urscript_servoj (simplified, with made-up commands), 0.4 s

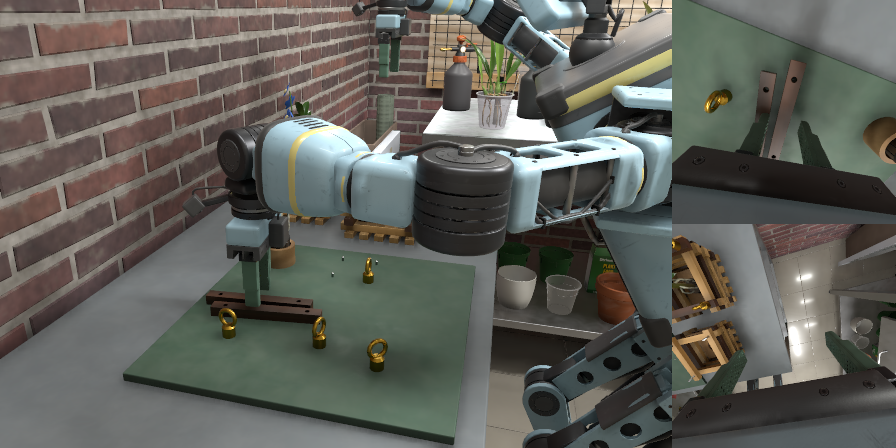R joints 158 41 -103 80 -64 106 -140, 533 -284 287, 0 0 -100, 0 -100 0, 110. L joints 123 55 -92 82 -89 90 -146, 578 393 39, 1 1 -100, 12 -99 -1, 41. Torso joints 357. Base. Camera 253 1067 433, 27 -89 -36, -96 -29 0
right: servoj([2.7567, 0.7168, -1.8030, 1.4009, -1.1229, 1.8533, -2.4503])
right: rq_move(0)
left: servoj([2.1386, 0.9516, -1.5973, 1.4271, -1.5591, 1.5725, -2.5451])
left: rq_move(159)
set_torso([0.357])
set_base([0.000, 0.000, 0.0000])

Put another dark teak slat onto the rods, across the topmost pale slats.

left: servoj([2.1455, 0.9512, -1.5925, 1.4226, -1.5510, 1.5849, -2.5488])
left: rq_move(128)
set_base([0.000, 0.000, -0.0001])
